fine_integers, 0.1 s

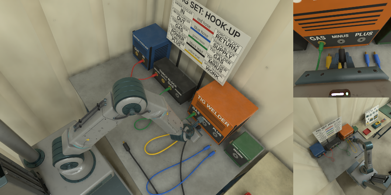R 621 -240 928, 72 -5 -69, -8 -100 -2, 21. Base. Camera 80 -389 1852, 41 41 -81, 75 -66 5
62144,-24041,92835,28672,-1300,12319,2074,0,0,0

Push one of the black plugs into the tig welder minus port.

63294,-24100,92042,28586,-1403,12233,0,-1,0,-1
